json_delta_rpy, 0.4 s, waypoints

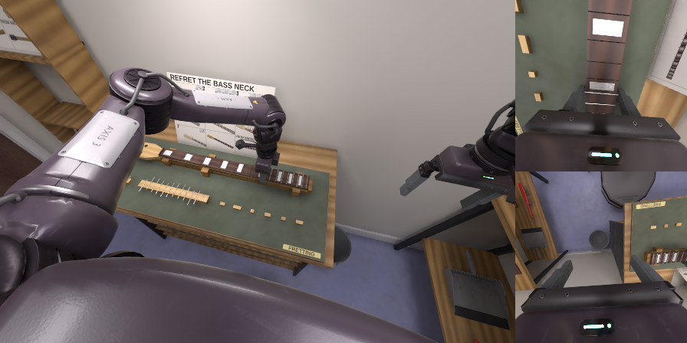R 420 -293 304, 0 0 -100, 0 100 0, 110. L 545 107 62, 0 0 -100, 100 2 0, 59. Base. Head 16 54. Camera 126 18 676, 56 16 -82, 27 -96 0

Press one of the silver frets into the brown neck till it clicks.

{"right": {"position": {"x": -0.5, "y": 0.2, "z": 0.3}}, "left": {"position": {"x": -0.6, "y": 0.1, "z": 4.2}, "rotation": {"roll": 0.1, "pitch": -0.1, "yaw": 0.0}, "grip": 0.68}, "base": {"forward": 0.0, "left": 0.1, "turn_left": 0.0}}
